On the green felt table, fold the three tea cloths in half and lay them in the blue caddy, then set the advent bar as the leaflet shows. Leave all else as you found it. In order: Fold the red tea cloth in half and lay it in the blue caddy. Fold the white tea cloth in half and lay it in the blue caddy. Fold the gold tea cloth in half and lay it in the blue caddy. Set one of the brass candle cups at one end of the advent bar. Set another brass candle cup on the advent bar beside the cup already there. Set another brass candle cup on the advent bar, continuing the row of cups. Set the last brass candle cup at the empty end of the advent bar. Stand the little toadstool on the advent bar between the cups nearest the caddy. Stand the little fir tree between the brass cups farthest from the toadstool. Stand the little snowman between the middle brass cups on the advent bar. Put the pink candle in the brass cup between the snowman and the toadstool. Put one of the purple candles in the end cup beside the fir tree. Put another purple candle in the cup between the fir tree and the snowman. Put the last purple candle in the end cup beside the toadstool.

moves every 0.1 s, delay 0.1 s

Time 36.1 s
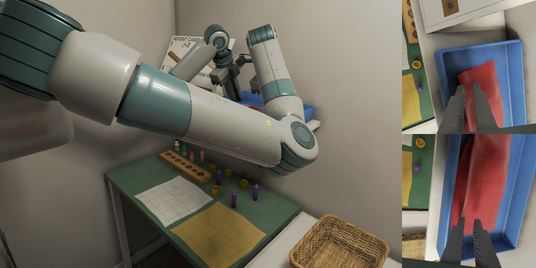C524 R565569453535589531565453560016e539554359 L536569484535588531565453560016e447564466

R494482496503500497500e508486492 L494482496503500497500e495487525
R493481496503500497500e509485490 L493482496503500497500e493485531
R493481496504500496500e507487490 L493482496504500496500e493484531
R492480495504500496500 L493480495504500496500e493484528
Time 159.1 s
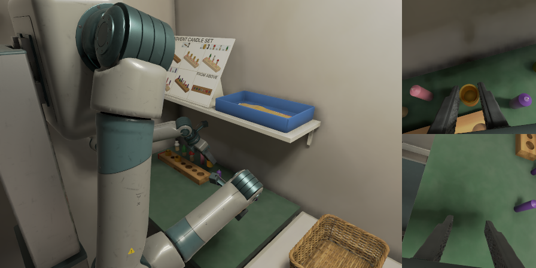C524 R516653414482587547572479566059e461610333 L512657522547582533557499418034e398609487

L445499506500489500500
L448499507500490500500
L457502507500492500500
L466505507500493500500
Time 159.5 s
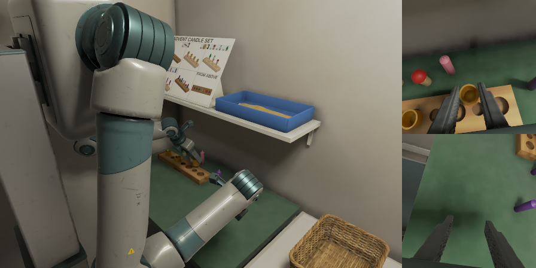C524 R516653414482587547572479566059e461610333 L494657525543582538567499426034e384610483

L477507505
L485508503500497500500
L493506502
hold
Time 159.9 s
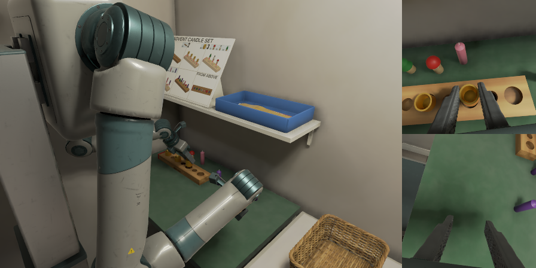C524 R516653415482587547572479566059e461610333 L487659527541582540571499429034e377610481

hold
hold
L499499499
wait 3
L499500499
L499501499
L499502499
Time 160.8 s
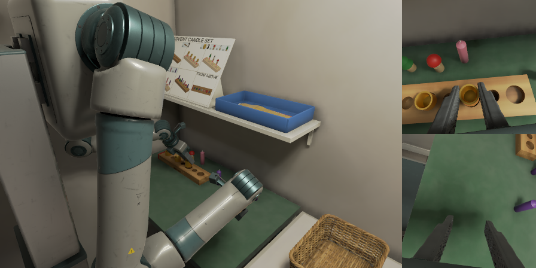C524 R516653415482587547572479566059e461610333 L487660527541582541571499430034e376610481

L500504499
L500505499
L500505499
L499505499
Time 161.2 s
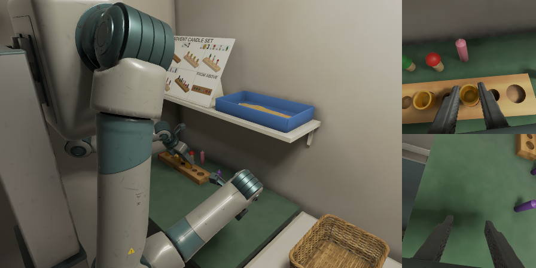C524 R516653414482587547572479566059e461610333 L487661527541582541571499430034e376610480

L499505499e500500502
L499505499e500500502
L499505500e501500501
L500505500e501500500
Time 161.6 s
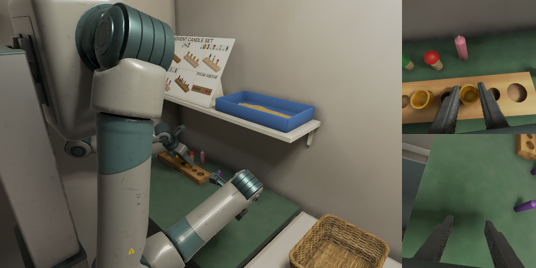C524 R516653414482587547572479566059e461610333 L487663527541582541571499430034e376610480

L500505499e501500499
L500503499e501500500
L499499499
hold
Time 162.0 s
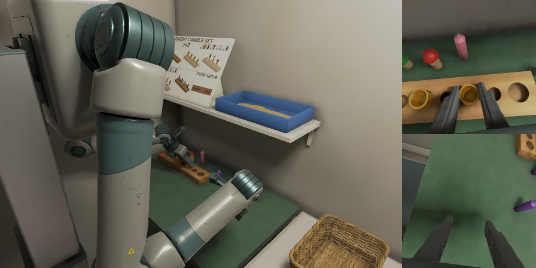C524 R516653414482587547572479566059e461610333 L487665527541582541571500430034e376610480

hold
hold
hold
hold
L500499499500500500524
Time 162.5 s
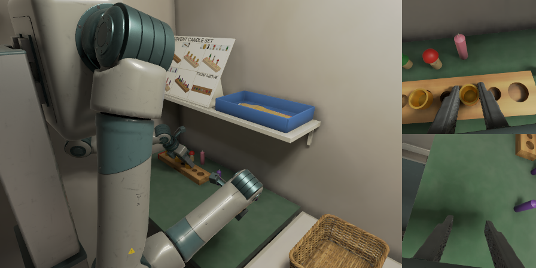C524 R516653415482587547572479566059e461610333 L486665527541582541571499430034e376610480

hold
hold
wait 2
L499497499
L498495499
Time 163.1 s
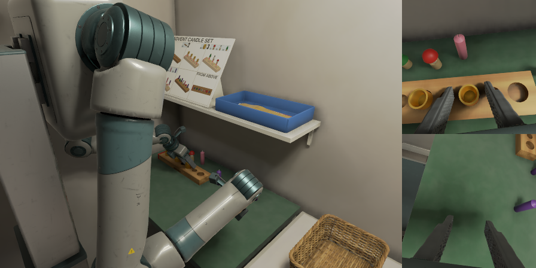C524 R516653414482587547572479566059e461610333 L487665527541582540571499430058e376610480

L498491498
L497486497
L497481496
L497478495
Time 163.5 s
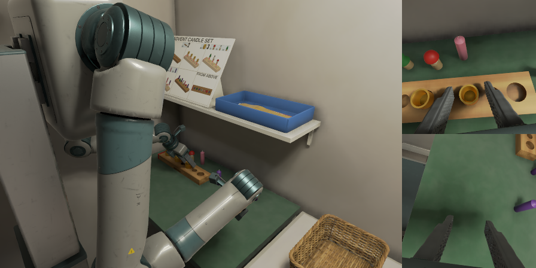C524 R516653415482587547572479566059e461610333 L486662527541582540571499430058e376610480

L499480494
L501483492
L507486487501502500500
L513488480501503500500
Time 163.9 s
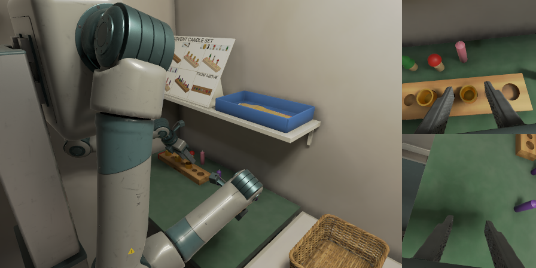C524 R516653414482587547572479566059e461610333 L486656525541582540571499430058e376610480

L521490472500505501500
L528491466500506501500
L533493461500507501500
L536494458500508500500
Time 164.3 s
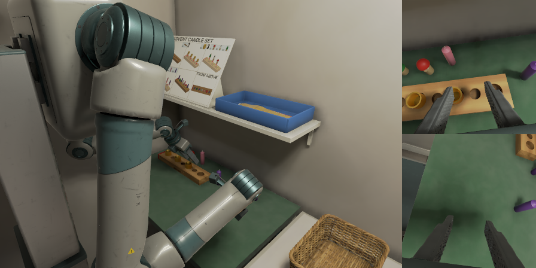C524 R516653415482587547572479566059e461610333 L490653519542582539568500427058e380611478

L537495457500509500500
L537495458500509500500e529503490
L536497461500508500500e529502491
L535498465500507500500
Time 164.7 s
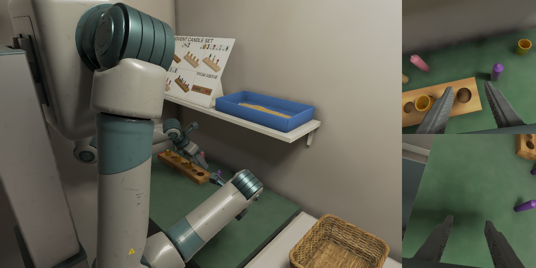C524 R516653414482587547572479566059e461610333 L503651503545582535560501420058e390613473

L536500469500507500500
L539500472500507500500
L542501477500507499500
L544501480500507499500
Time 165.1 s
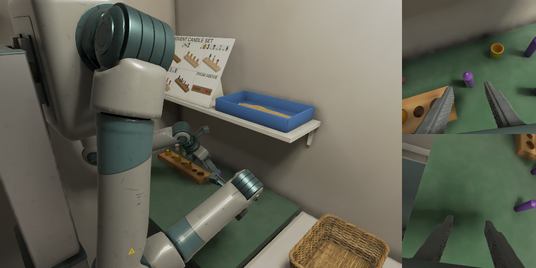C524 R516653414482587547572479566059e461610333 L516651492548582531554501416058e400613470

L545501486500506499500
L543502490499506500500
L542504496499505500500
L540506501500505500500
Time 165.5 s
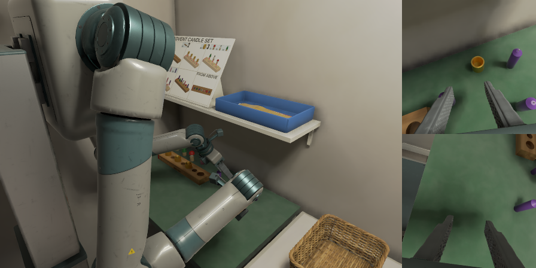C524 R516653414482587547572479566059e461610333 L530652486550582528548501412058e413611468

L538511507500504500500
L537516511500504500500e533488513
L531519513e528488512
L524521512
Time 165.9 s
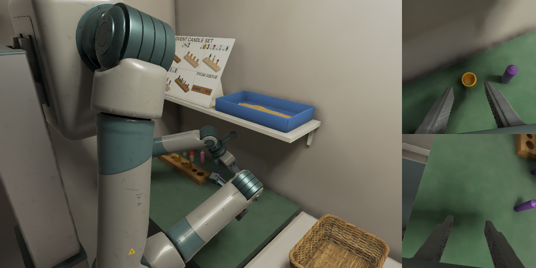C524 R516653414482587547572479566059e461610333 L544656487551582525543501410058e425608470

L516521509
L510522507
L507519505
L504517503
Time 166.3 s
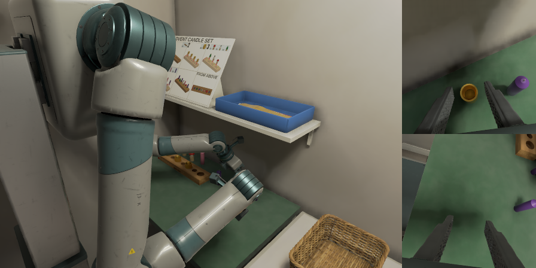C524 R516653414482587547572479566059e461610333 L551663491551582525542501409058e432605472

L502513502
L500509502
hold
L499501501
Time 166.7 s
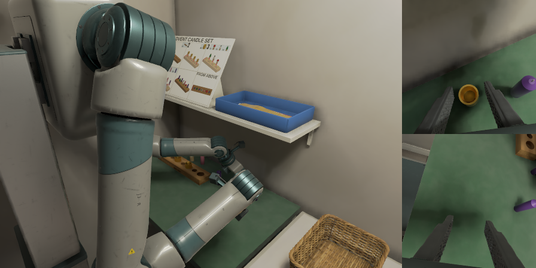C524 R516653414482587547572479566059e461610333 L553668491551582524542501409058e433604472

hold
hold
L499499500500500499460
L499499500500500499460
